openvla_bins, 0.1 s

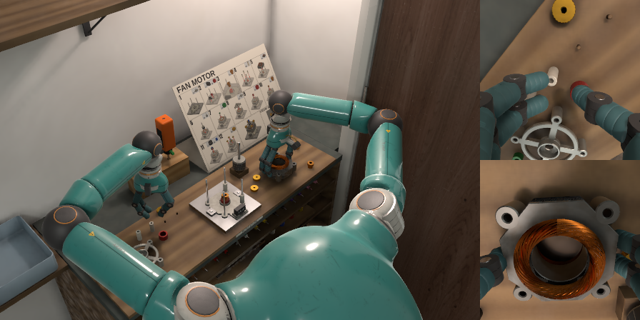R 122 13 1544, 2 77 64, -72 46 -53, 85, tips 0 -52 145, 12 51 147, -12 50 147. L -238 143 1334, -4 77 64, 100 8 -3, 19, tips 0 19 145, 12 -18 146, -12 -18 147. Base. Camera 1046, -1 -77 -64

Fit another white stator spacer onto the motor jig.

128 128 128 128 128 128 142 128 128 128 128 128 128 128 128 128 127 129 128 128 128 128 40 128 128 128 128 128 128 128 128 128 128 128 128
